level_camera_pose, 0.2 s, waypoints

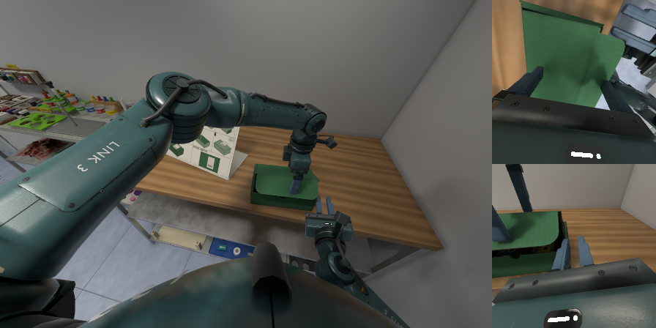R 245 451 300, 26 15 95, 95 -22 -23, 17. L 154 415 371, -1 100 0, -15 0 -99, 110. Base. Head 6 44. Camera 554, 0 69 72, 100 0 0
R561613325526515595595478477017 L538604343499600500485500401110 B500500500 E500500

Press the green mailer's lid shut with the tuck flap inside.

R565612327529527592594473478017 L538604343500600501485500401110
